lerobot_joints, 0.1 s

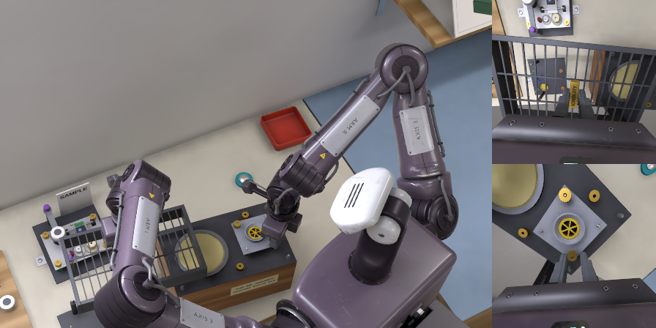R joints 138 20 -124 134 -49 23 -2, 321 -66 178, 0 0 -100, 35 -94 -1, 22. L joints 138 35 -135 104 -69 33 -54, 487 217 245, 0 0 -100, -41 -91 0, 14. Torso joints 818. Base. Camera -234 713 1802, 38 -44 -82, -69 -72 7
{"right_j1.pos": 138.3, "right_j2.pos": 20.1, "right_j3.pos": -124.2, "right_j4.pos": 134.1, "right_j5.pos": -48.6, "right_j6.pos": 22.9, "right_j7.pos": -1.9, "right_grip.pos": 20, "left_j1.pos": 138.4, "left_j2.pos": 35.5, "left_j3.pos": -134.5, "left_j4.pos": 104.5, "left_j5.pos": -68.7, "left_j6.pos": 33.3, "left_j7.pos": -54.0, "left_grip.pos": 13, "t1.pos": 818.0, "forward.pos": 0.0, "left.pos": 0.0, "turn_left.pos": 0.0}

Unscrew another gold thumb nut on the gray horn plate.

{"right_j1.pos": 138.1, "right_j2.pos": 19.5, "right_j3.pos": -122.7, "right_j4.pos": 135.2, "right_j5.pos": -48.9, "right_j6.pos": 22.8, "right_j7.pos": 0.2, "right_grip.pos": 19, "left_j1.pos": 138.6, "left_j2.pos": 35.5, "left_j3.pos": -134.5, "left_j4.pos": 104.5, "left_j5.pos": -68.8, "left_j6.pos": 33.4, "left_j7.pos": -54.1, "left_grip.pos": 0, "t1.pos": 818.1, "forward.pos": 0.2, "left.pos": -0.1, "turn_left.pos": 0.0}
